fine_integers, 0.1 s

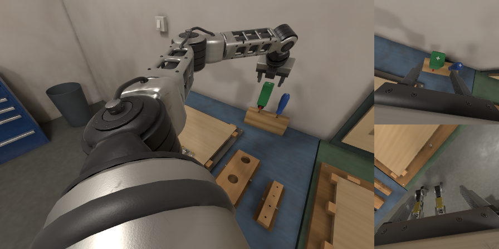R 369 -162 1049, 0 0 -100, 0 -100 0, 110. L 581 549 1051, 45 36 -82, 62 -78 0, 69. Base. Head 72 39. Camera 66 82 1305, 24 74 -63, 95 -31 0
36937,-16167,104924,31415,-4,-1,11000,58098,54896,105123,-26613,-9299,-8359,6890,0,0,0,12582,6797

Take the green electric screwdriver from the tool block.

36944,-16169,104922,31416,-5,-3,11000,58077,54892,105089,-26611,-9292,-8359,6890,3,4,0,12563,6796
